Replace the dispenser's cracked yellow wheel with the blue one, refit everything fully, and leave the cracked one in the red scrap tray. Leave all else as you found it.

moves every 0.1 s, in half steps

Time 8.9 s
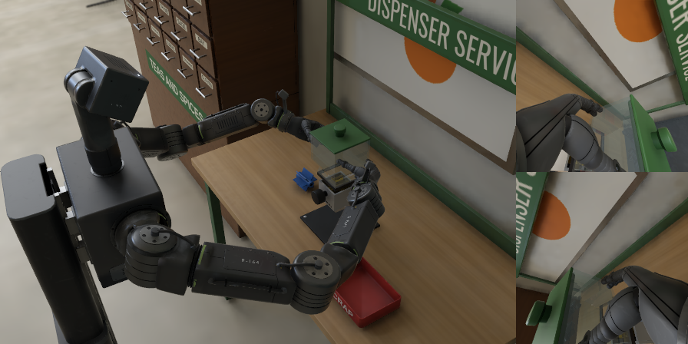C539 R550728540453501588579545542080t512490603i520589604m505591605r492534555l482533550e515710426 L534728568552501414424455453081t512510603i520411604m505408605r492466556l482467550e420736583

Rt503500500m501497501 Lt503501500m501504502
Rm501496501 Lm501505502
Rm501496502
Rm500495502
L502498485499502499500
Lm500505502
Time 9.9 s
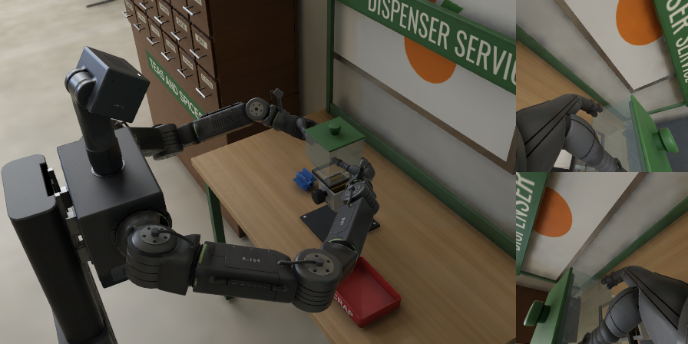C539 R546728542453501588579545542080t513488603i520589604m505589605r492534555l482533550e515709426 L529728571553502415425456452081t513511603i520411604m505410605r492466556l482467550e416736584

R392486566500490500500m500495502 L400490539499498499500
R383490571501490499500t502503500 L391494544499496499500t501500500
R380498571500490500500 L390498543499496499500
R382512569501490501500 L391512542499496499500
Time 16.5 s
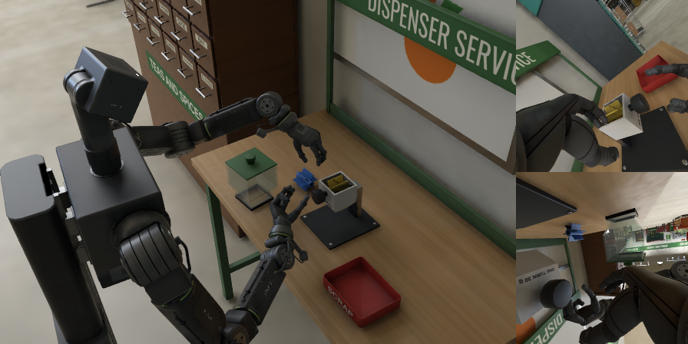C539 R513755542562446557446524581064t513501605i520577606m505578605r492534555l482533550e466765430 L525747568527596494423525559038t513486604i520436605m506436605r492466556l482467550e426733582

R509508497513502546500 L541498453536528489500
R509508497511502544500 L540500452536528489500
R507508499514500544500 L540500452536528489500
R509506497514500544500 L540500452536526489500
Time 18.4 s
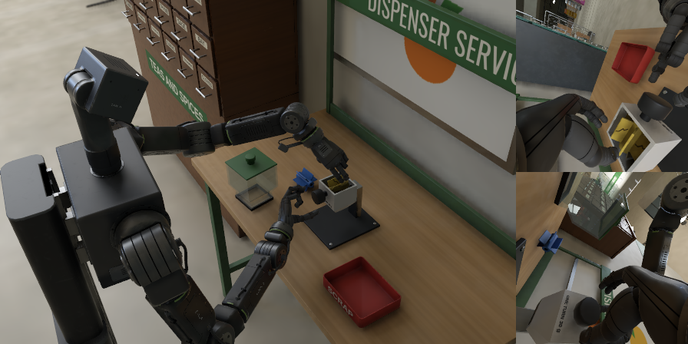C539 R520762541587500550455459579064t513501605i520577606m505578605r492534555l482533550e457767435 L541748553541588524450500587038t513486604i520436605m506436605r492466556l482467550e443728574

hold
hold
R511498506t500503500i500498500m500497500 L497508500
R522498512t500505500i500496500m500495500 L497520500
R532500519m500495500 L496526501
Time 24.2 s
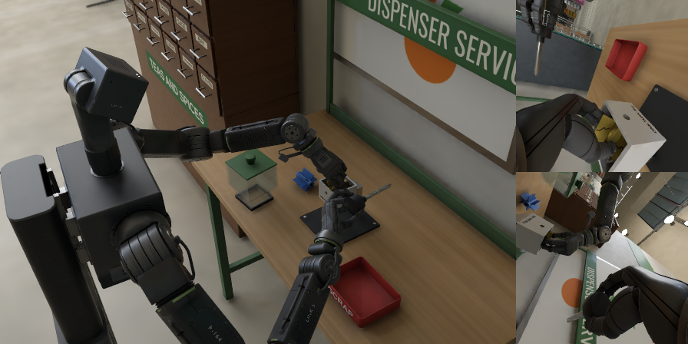C539 R544725496583500555449459576033t514516605i520561605m505562605r491536547l482535543e484740389 L541756553541588524450500587023t513478604i520444605m506442605r491466553l482466548e441731573

hold
Lm500501500r500500501l500501501
Lt501495499i500501500m500503499
Lt501490497i499504499m500506498r500500499l500500499
L497496500t501485496i499506498m499508497r500500498
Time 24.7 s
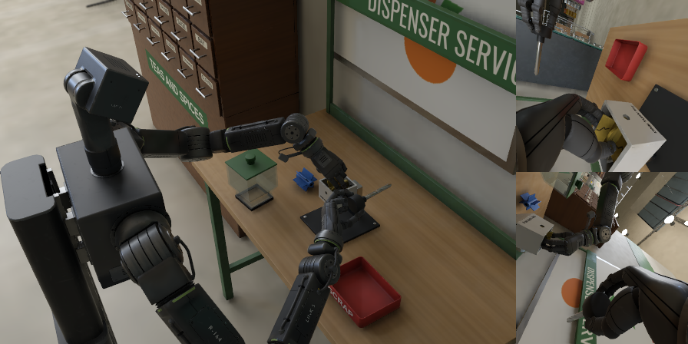C539 R544725496583500555449459576033t514516605i520561605m505562605r491536547l482535543e484740389 L541756553541588524450500587021t513477604i520445605m506442605r491466553l482467548e441731573

Lt501487497i499505499
L497490500m499508497r500500498l501499498
L497484500r500500498
L497468500i500505499m500509498r500500498
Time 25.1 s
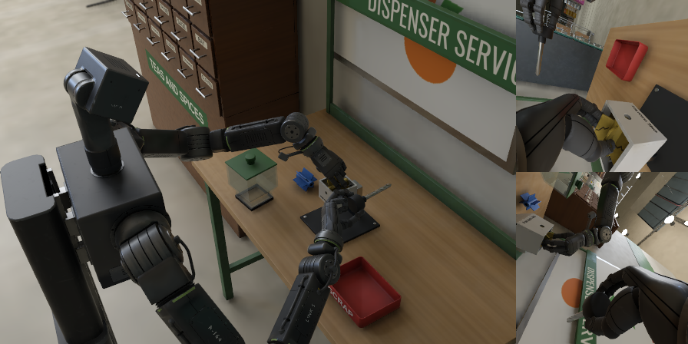C539 R544725496583500555449459576033t514516605i520561605m505562605r491536547l482535543e484740389 L541755553541588524450500587018t513475604i519446605m505443605r491466551l482466546e441731573

L497450500r500499498l500500498
L496432496499500499500
L496420490497500500500
L494422464493500498500m500508497r500499498l500499499
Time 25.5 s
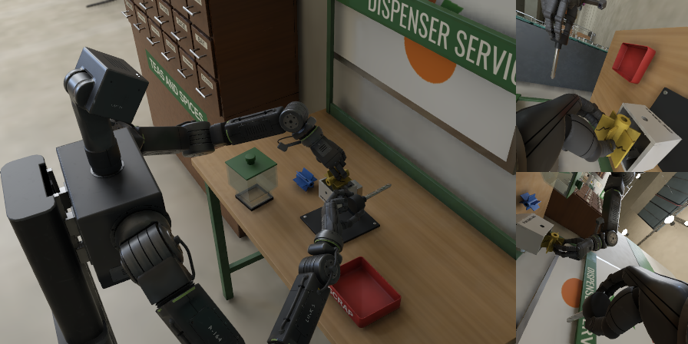C539 R544725496583500555449459576033t514516605i520561605m505562605r491536547l482535543e484740389 L540745553542588523450500587018t513475604i520446605m505444605r491465549l482466544e443727574

L490434427489498497500
L487460395483496494500
L486484376478492491500
L490518381478488488500
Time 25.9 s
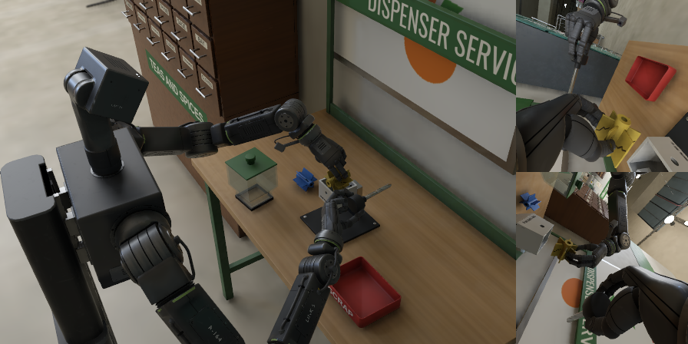C539 R544725496583500555449459576033t514516605i520561605m505562605r491536547l482535543e484740389 L539737537544588517448509585018t513475604i520446605m506444605r492464547l482465543e445728571

L499554394479484484500
L509580404485488484500
L516588406491496487500
Rt501530490i498484496 L519586400496506493500
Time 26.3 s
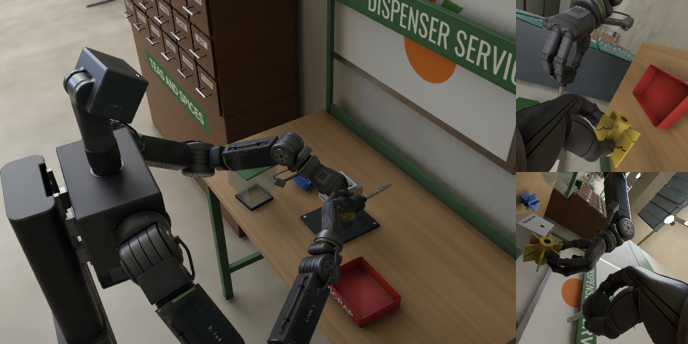C539 R544725496583500555449459576033t514516605i520561605m505562605r491536547l482535543e484740389 L541748519550586512444522579018t513475604i520446605m506444605r492464547l482465543e443739562

L522580395502512496500
L524576393504516499500
L524572393506520500500
L520564402506520500500
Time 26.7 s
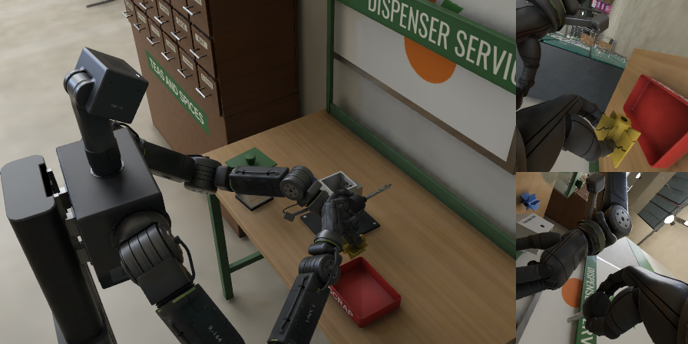C539 R545725496583500555449459576033t513516604i520561605m505562605r491536547l482535543e484740389 L546762500552585508451522584018t513475604i520446605m506444605r492464547l482465543e448742550

L517552419504518502500
L510536444503512500500e527484464
L505518470e518484484
hold
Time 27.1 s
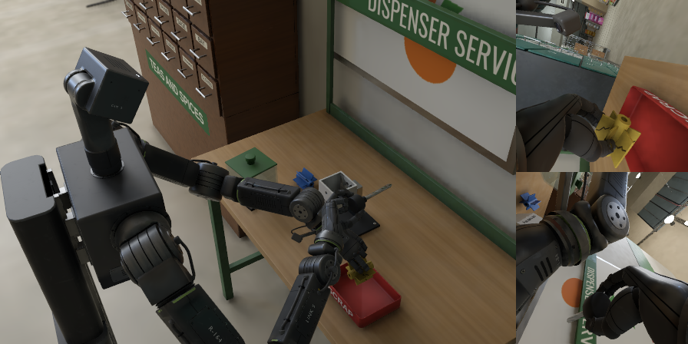C539 R545725496583500555449459576033t513516604i520561605m505562605r491536547l482535543e484740389 L549770488552585506458520588018t513475604i520446605m506444605r492464547l482465543e452740542

hold
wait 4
L497498503
hold
Lt499488497
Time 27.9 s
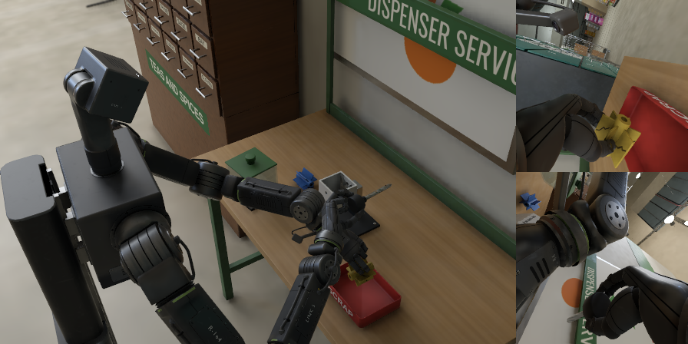C539 R545725496583500555449459576033t513516604i520561605m505562605r491536547l482535543e484740389 L549770488552585506458520589018t513475604i520446605m506444605r492464547l482465543e452740542

hold
hold
L497524500e504494504
L497548500e506494503
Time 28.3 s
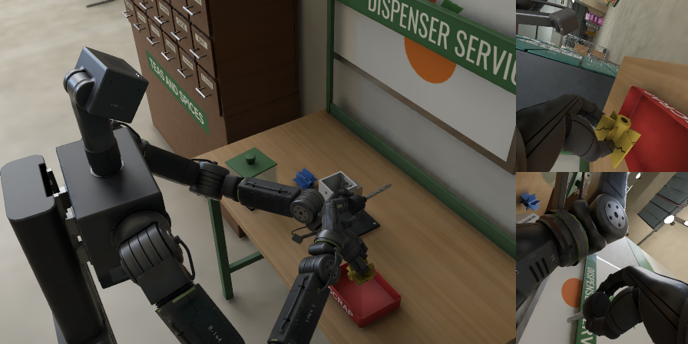C539 R545725496583500555449459576033t513516604i520561605m505562605r491536547l482535543e484740389 L549771488552585505458520589018t512476604i520446605m506444605r492464547l482465543e452740542

L497562503500500503500e507494502
L497556503t501488496m499509496e507494499
L496544501e507492499
L496530501e507492499
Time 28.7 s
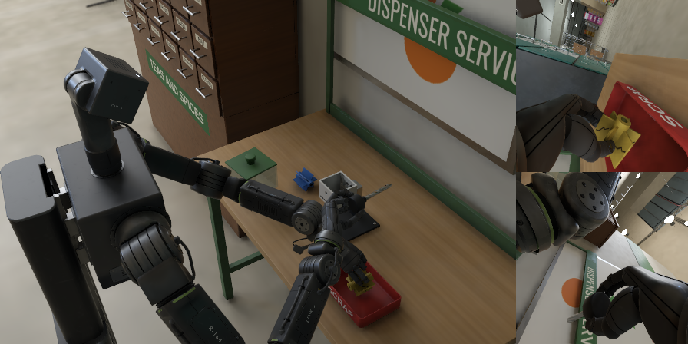C539 R545725496583500555449459576033t513516604i520561605m505562605r491536547l482535543e484740389 L549781488551586505458520589018t512476604i520447605m505444605r492464547l482465543e453739543

hold
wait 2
L497498500
hold
Lt501491498i499503499m500506498
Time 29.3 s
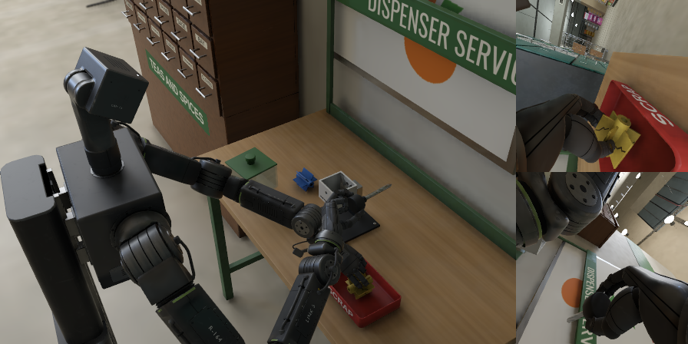C539 R545725496583500555449459576033t513516604i520561605m505562605r491536547l482535543e484740389 L549783488551586505458519589018t513476604i520447605m505444605r492464547l482465543e454738543

Lt500497499i500501499m500502499
L497496500t500501500i500499500m500499500
Lt500501500i500499500m500499500
Lt500502500i500498500m500498500
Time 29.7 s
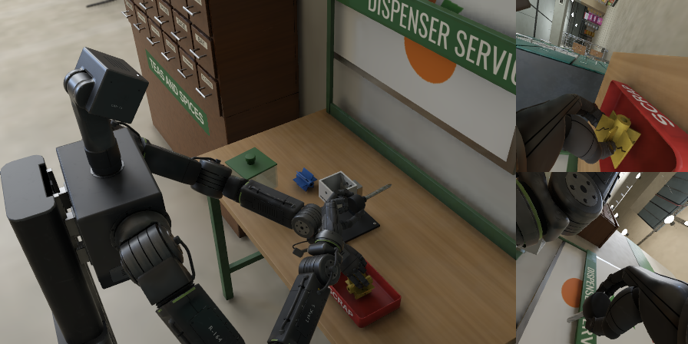C539 R545725496583500555449459576033t513516604i520561605m505562605r491536547l482535543e484740389 L549783488551586505458519589021t513478604i520445605m505442605r492464547l482465543e454738543

Lt500502500i500497500m500498500
L497494500t500506500i500493501m500495500r500501501l500501501
L496480501t500511500i500488501m500490500r500501504
L496462504t500512500i500487500m500489500r500501503l501502503
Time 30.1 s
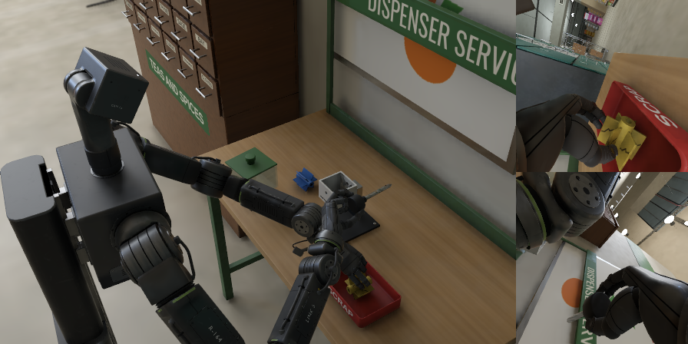C539 R545725496583500555449459576033t513516604i520561605m505562605r491536547l482535543e484740389 L549781488551586505458520589037t513485604i520436605m505435605r492465550l481466544e454738543

L491440511499498496500i500491500r500502504l501501504
L482428522496494493500r500501504l500500503
L460452548491484484500l500500503
L441488577487476477500r500499503
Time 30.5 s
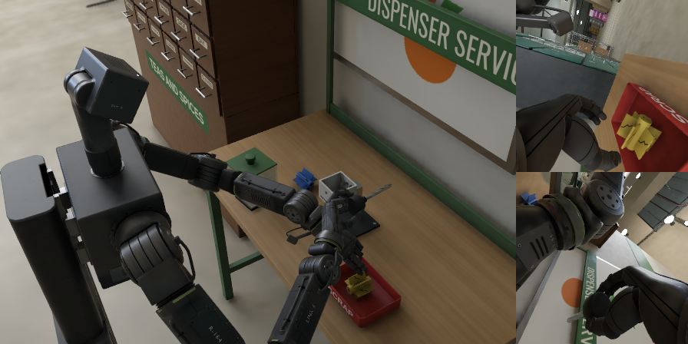C539 R545725496583500555449459576033t513516604i520561605m505562605r491536547l482535543e484740389 L545772493556583506454525585050t513491604i520430605m505429605r492466554l482467548e451739550

L425518595483470473500r500500502
L422526601483468470500l500500501
L423528599483464473500
L427526598485460475500
